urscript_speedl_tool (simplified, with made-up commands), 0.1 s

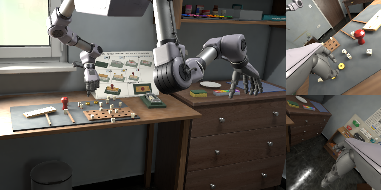R 401 341 1219, 0 100 0, 78 0 62, 96, tips 15 -12 123, 26 105 124, 5 106 125, -16 106 122, -40 102 103. L -273 540 1754, 1 100 1, -35 0 94, 10, tips 15 -29 124, 22 -65 125, 5 -44 74, -11 -40 66, -27 -38 59. Base. Camera 1413, 2 29 96, 100 -6 0

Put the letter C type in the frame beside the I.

right: speedl(in_tool([0.000, 0.000, 0.000, 0.00, 0.00, 0.00]), a=5)
right: rq_move(0)
right: set_thumb([0.000, 0.000, 0.000])
right: set_index([0.000, 0.000, 0.000])
right: set_middle([0.000, 0.000, 0.000])
right: set_ring([0.000, 0.000, 0.000])
right: set_little([0.000, 0.000, 0.000])
left: speedl(in_tool([0.235, -0.021, 0.025, -0.05, 0.03, 1.18]), a=5)
left: rq_move(227)
left: set_thumb([0.000, 0.000, 0.000])
left: set_index([0.000, 0.000, 0.000])
left: set_middle([0.000, 0.000, 0.000])
left: set_ring([0.000, 0.000, 0.000])
left: set_little([0.000, 0.000, 0.000])
set_base([0.000, 0.000, 0.00])
